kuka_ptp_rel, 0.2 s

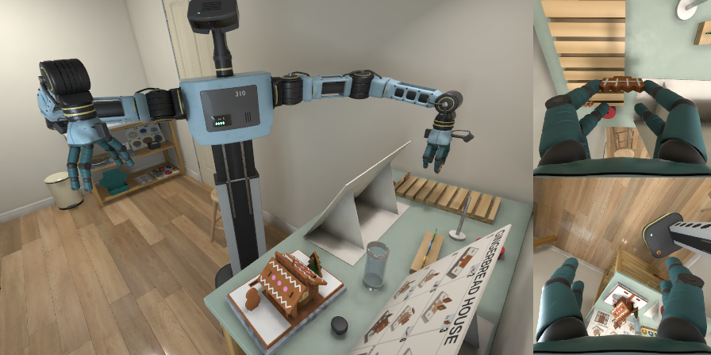R joints 110 82 -87 115 103 -110 -114, 384 -358 363, 0 0 -100, -86 50 0, 112, tips 19 -66 131, 19 66 131, -19 66 131, -19 -66 131. L joints 85 89 -96 59 -84 80 -90, 352 685 175, 0 -1 -100, 50 -87 0, 52, tips 19 34 131, 19 -34 131, -19 -27 130, -19 26 131. Torso joints 813. Base. Camera 1040 -96 606, -87 19 -45, 25 96 -8

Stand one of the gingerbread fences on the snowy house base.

R: PTP_REL {A1 0.01, A2 -0.06, A3 0.00, A4 0.02, A5 0.02, A6 -0.01, A7 0.08}
L: PTP_REL {A1 0.63, A2 -2.22, A3 1.98, A4 5.91, A5 -1.43, A6 2.12, A7 7.37}
L: GRIP(36.4)
